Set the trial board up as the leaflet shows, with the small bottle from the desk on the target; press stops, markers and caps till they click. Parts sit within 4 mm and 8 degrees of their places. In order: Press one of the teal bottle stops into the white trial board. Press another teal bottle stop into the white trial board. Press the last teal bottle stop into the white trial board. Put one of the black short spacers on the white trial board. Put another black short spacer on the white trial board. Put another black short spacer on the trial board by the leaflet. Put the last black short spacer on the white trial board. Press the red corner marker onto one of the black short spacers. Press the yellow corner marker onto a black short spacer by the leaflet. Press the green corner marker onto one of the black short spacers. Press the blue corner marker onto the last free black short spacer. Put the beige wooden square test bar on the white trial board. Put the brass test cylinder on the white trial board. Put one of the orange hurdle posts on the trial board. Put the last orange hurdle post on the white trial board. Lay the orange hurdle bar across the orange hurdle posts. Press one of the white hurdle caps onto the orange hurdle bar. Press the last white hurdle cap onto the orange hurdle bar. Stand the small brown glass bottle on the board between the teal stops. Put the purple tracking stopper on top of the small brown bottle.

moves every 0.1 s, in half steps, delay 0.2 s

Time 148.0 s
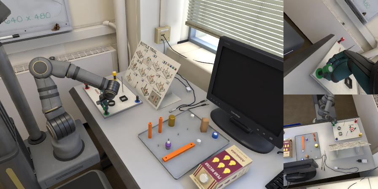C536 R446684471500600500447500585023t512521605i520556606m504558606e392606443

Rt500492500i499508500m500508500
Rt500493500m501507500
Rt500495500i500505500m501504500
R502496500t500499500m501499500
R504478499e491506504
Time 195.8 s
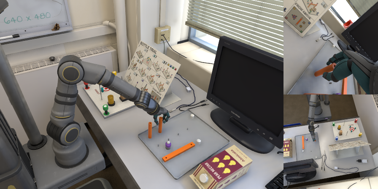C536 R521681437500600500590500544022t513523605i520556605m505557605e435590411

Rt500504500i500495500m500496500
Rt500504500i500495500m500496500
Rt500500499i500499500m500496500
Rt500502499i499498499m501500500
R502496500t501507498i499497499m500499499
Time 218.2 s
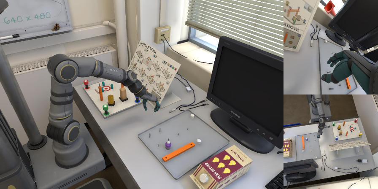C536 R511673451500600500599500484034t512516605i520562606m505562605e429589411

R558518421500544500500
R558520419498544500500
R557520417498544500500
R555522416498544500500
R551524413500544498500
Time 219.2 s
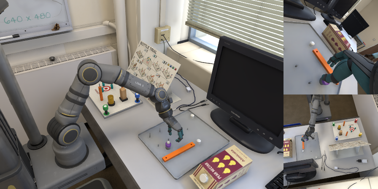C536 R536683413500600500564500423034t512516605i520562606m505562605e449600422

R518528467498516500500
R514538477498510500500
R507530487
hold
hold
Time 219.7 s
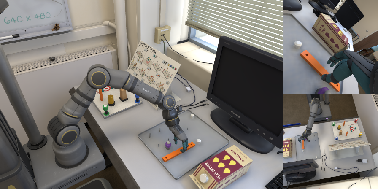C536 R541689404500600500550500414034t512516605i520562606m505562605e456605423

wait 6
R500500500
hold
hold
R498510501
R498518501
R500524502
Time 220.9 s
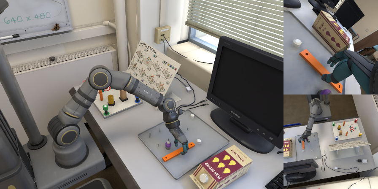C536 R541691404500600500550500413034t512516605i520562606m505562605e457606424

R500522500t500505500i500496500m500497500
R500518500t500508500i500494500m500495500
R500512500
Rt500506500i500494500m500495500
Rm500495500
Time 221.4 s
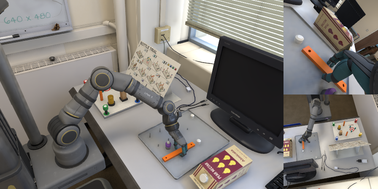C536 R541696404500600500550500413028t512519605i520559606m505560605e458608425

R500500498t501508498i499495499m500496499
Rt502522492i498489496m500491496
Rt504530487i498486495m500488494
R500496500t502522491i498489496m500491496
R500476502t502521492
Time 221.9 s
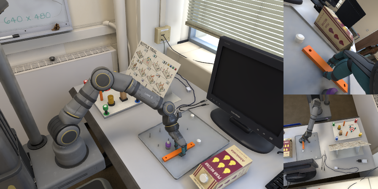C536 R541696404500600500550500413018t513525605i520554605m505555605e459608425

R497450505500498500500t502519494i498489497
R486430517502486500500t502518494i499490497m499491497
R472424530500472500500t502517494m499492497
R463432545500462500500t502515495i499492498m499493498
R459446550500458500500t502514496i499493498m499494498
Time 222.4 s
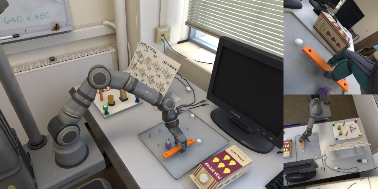C536 R540689405500600500553500415017t512525604i520554605m506555605e455604423

R457464552500456500500t502513496
R457476552500456500500m500494498
R457486554500456502500t502512497
R457490552500458502500
R457492552501456502500t501513496
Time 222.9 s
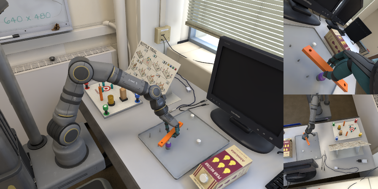C536 R530677417501600500578499437017t512525604i520555605m505555605e440593417

R457490552502456500500
R459488552502456500500
R459488552500458500500
R457486552500458500500
R457486552500456500500
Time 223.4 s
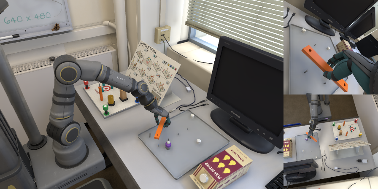C536 R520675429500600500595500469018t512525604i520554605m505555605e431589409

R457484552500456502500
R459486552500456502500
R459486552502456500500
R457486552502456500500
R457486552500456500500
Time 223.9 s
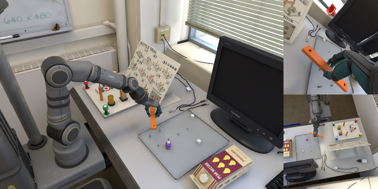C536 R510672441500600499600500504018t512525604i520554605m505555605e425587402

R457486552500458502500
R459484552500458502500
R457484554502456500500
R459484554502456500500
R457486552502456500500
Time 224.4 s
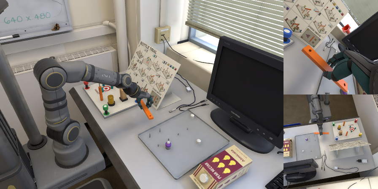C536 R500668454500600499592500538018t512525604i520554605m505555605e422587397

R459486552500456500500
R457486552500456500500
R459484552500456502500
R457486552500456502500
R457486552500456500500
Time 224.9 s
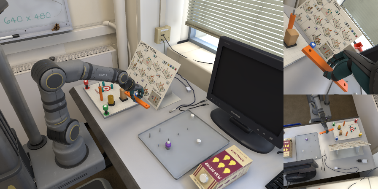C536 R490665466501600500573500568018t512525604i520554605m505555605e422587396

R457488552502456500500
R459486552502456500500t502512497
R459486552500456500500
R458488550500456500500
R458490550500456500500
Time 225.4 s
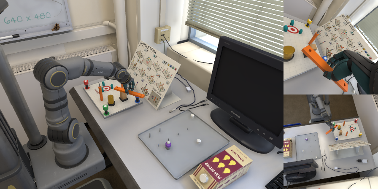C536 R480662479500600500544500590018t512525604i520554605m505555605e423587399

R457490552501456502500
R457490552501456502500
R459490552500456500500t501511497i499494499m499495498
R459492552500456500500
R457494552500456500500
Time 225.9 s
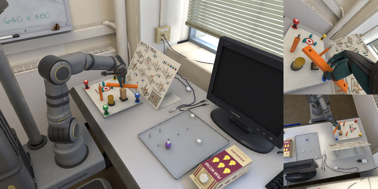C536 R469660491500600500510500599018t513525605i520554605m505555605e424587407

R459496552502456500500m500496498
R459496550502456500500t501509497i499495498
R459496550500458502500t501509498m500497499
R458498550500458502500t501508498e501522556
R460500546500460500500t501513496i499494498m500495498e500524553
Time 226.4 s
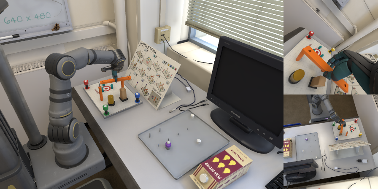C536 R459658504501600500474500597018t513524605i520554606m505555605e425590418

R471510536502468500500t502518494i499491497m500493497
R482518523502480500500m500492497
R493518511t502519494i499490497
Rm500491497
hold
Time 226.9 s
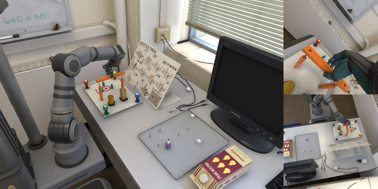C536 R451660514500600500448500585017t513525604i520554605m505555605e425595429

hold
Rt502517495i498491498m499492497
Rt502516495i498492498m499493497
Rt502515496
Rt501513496i499493498m500494498
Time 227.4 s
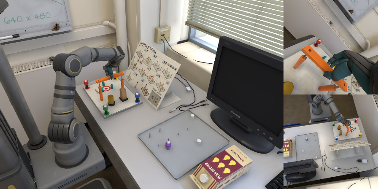C536 R451661514500600500447500585017t512525604i521554605m506555605e425596430

Rt501512497m500495498
Rt501511497i499494498m500496498
Rt501510497
Rt501509498i499495499m500496499
R503502497500498500500t501511497
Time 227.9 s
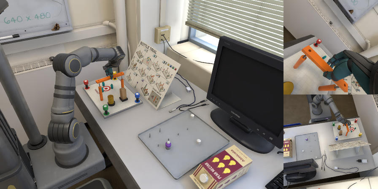C536 R451661514500600500447500585018t512524605i520554605m505555605e425596430

R504508493500496500500t501514496i499493498m499494498
R504514493t501513496
R503514497t501512497i499494498m499495498
R502510499t501511497i500494498
hold
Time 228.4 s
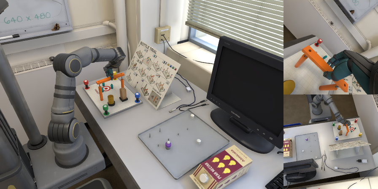C536 R451662513500600500446500584018t512525605i520554606m505555605e426596430

Rt501512496
hold
Rt501513496i499493498m500495498
Rt502515496i498492498m500493498
Rt502518494i498490497m500492497
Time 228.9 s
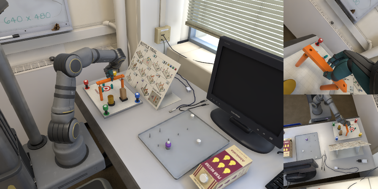C536 R451664513500600500446500584018t512525604i521554605m505555605e426596430

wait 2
R502508499t501516495i499491497m500493497
R502516499
R502524499t501515495
R500522498i499492498
R500514500
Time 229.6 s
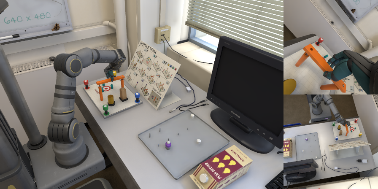C536 R451665513500600500446500584017t512525604i520554605m505555605e426596431

R502506500t501512497i499494499m500495498
R502500499t500504499i499498499m500498499
R502496499t500499500i500501500m500501500
R500494498t500499500m500501500
Rt500498500i500502500m500502500
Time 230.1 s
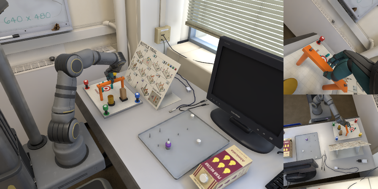C536 R451669514500600500446500584018t513524604i521555606m505555605e426597432

Rt500498500i500502500m500502500
Rt500496500i500504500m500504500
Rm500503500
hold
R502496499
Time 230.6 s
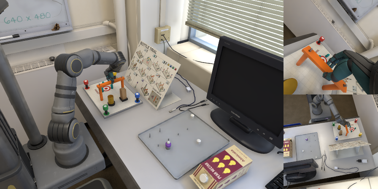C536 R451668513500600500446500584024t512521605i521558606m505558605e426597431

R505478495i499500500
R513458489500502500500t500498500i499501500m500502500
R540458468500516500500
R566474446500530500500
R587494428500540500500i500501500
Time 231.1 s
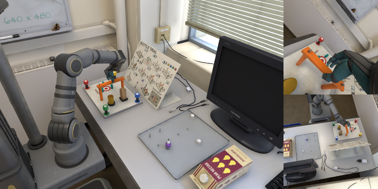C536 R452665513500600500446500584029t512519605i520560606m505560605e426596430

R594504421500542502500
R596508422500542502500
R596508422500542500500
R596508422500542500500e505492479
R596510422498542500500
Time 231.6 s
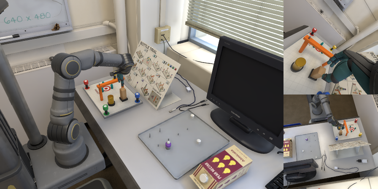C536 R471663497499600500473500596032t512517605i520562606m505562605e428592421

R596510422498542500500
R596510422498542500500
R596510422500542500500
R596512422500542498500
R594516422500542498500
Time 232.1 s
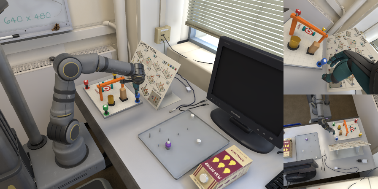C536 R493665479499600500507500600032t512517605i520562606m505562605e431591417

R594516422500542500500e527512517
R594518422500542500500e531518524
R596518424498542500500
R596520424498542500500
R594522423498542500500
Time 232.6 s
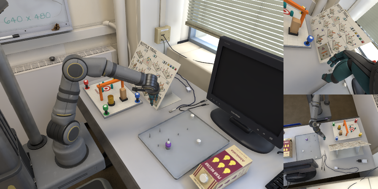C536 R515668461499600501540500592032t512517605i520562606m505562605e437593420

R592526423500542498500
R592528423500542498500
R594530423500540498500
R594530425500540500500
R594532425500540498500e562554508
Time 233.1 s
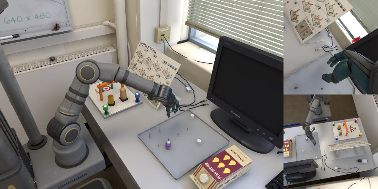C536 R537674443499600500569500573032t512517605i520562606m505562605e448600423

R591534427500540498500
R589536428499540498500
R581538435498538500500
R561540451500528498500
R538538470500516498500
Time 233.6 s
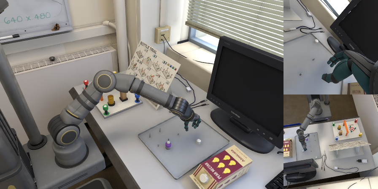C536 R559682425499600500588500547032t512517605i520562606m505562605e464613424

R517526488
hold
hold
hold
hold
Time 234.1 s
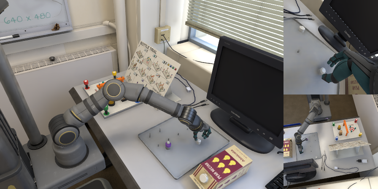C536 R568689418500600500594500535032t512517605i520562606m505562605e471621422

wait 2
R498510501
R495520503
R495528503
R500526502t500503500i500496500m500497500
R500522500t500506500i500494500m500492500
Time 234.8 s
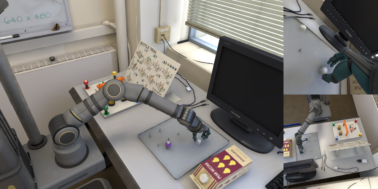C536 R567691418500600500594500535032t512517605i520562606m505562605e471621422

R500512500i500494500m500490500
Rt500505500i500494500m500495500
R500502498t500504500i500495500m500496500
Rt500504500
Rt501507498i500496499m500496499
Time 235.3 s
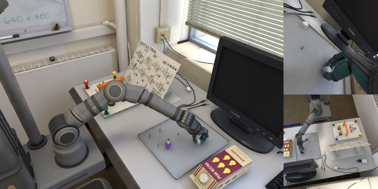C536 R567695418500600500594500535018t512523605i520554606m505553605e471622422

Rt502518494i499491497m500491496
R500494500t502519492i498490496m499490495
R495474503t501516494i498492497m499492496
R486454509500498500500t501515495i498491497m499491497
R457444527500488500500t501516495i499490497m500491497e461454518
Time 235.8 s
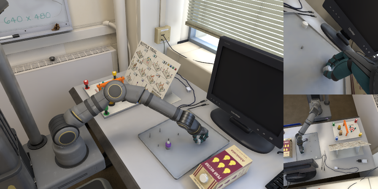C536 R567695418500600500594500535012t513527604i520552605m505551605e471622422

R429446547500474500500t501515495i499491497
R408454561500466500500
R399460565500464500500
R394464568500464502500
R394464568500464502500i499493498m500493497
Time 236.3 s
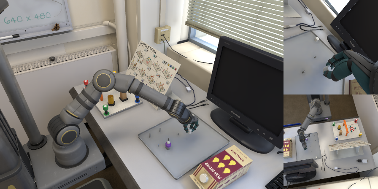C536 R553683427501600500587499549012t513526604i520551605m505551605e461611425

R396464568500464502500t500514496
R396464568500464502500t500513496e427452479
R396464568500462502500t500512497i498494498e429458471
R394464568500462502500t500511497m500494498e433462462
R394466566500462502500t500510497i499495498m500495498
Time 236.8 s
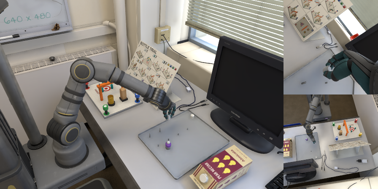C536 R529675443501600500570499572013t513526604i521551605m505551605e443596421

R394466568500464502500t500509497i499496498m500496498
R396468568500464502500t500508498i500496499
R396470568500464502500t500509498
R394472568501462502500t501513496i499494498m499494497
R394472568501462502500t501516495i498493498m499493497
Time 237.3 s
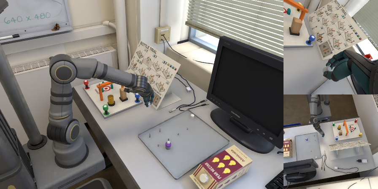C536 R504667459501600500546500589014t512525604i520551605m506551605e429588409

R394474568500464502500t501514496
R394476568500464502500t501513496i499494498
R394478568500464500500
R396480568500462500500t501512496m500494498
R394482568500462502500i499495498
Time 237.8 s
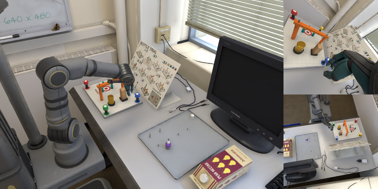C536 R479661475500600500517500598013t513526604i520551605m505551605e424587399

R393484569501462502500t500511497
R393488569501464502500t500510497m500495498
R394490568502464500500
R396492566500464500500t500509498i499496499
R401496561500466500500
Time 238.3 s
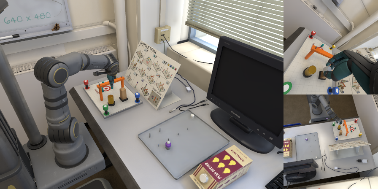C536 R453657492500600500487500599013t513526604i520551605m505551605e423586401

R425510548501474502500t500510497i499495499
R454520530501484502500
R480518514
Rt500509497
hold
